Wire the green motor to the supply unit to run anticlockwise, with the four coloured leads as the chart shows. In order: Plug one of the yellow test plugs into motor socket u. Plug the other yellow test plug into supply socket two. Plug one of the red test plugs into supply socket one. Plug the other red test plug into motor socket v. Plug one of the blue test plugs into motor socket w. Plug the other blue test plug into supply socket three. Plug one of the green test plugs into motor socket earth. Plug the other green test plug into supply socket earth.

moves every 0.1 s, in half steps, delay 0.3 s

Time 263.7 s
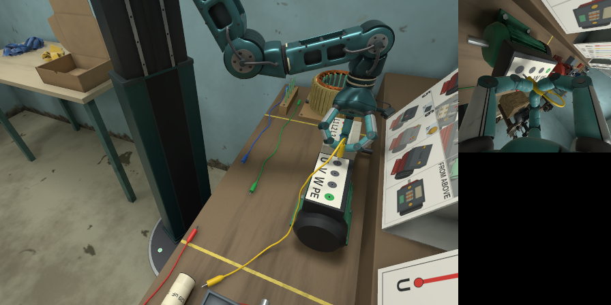C540 R560600363470572437469430436011t500488634i512507635m488507635e508555399

R500512500498502499500i492497494m508497494
R500510500i492497494m508497494
R502508501503500499500i492497494m508497494
R503506504512498495500t500499501i492497494m508497494
R503504504521500490500i492497494m508498494
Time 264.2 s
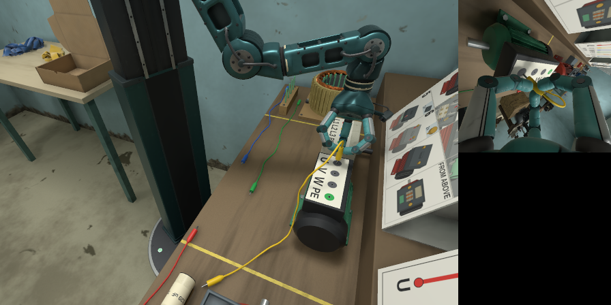C540 R560603363469571436467429437011t500488634i512507635m488507635e507555399

R502504505527500486500i493497495m508498495
R503502504527500486500i493497495m508498495
R502504505517500493500t500502498i494497497m506497497
R501508503508500497500
R501510503
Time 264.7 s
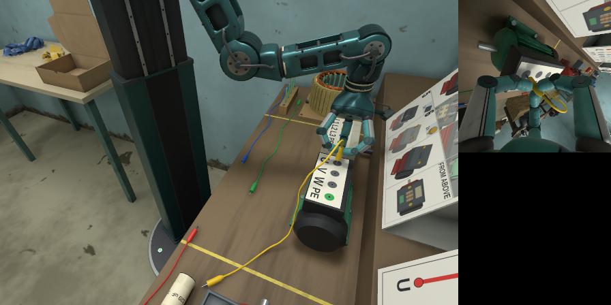C540 R561604364474579445463439430011t500487635i512507634m488507634e505556398

hold
hold
R501500498
hold
Rm506497496
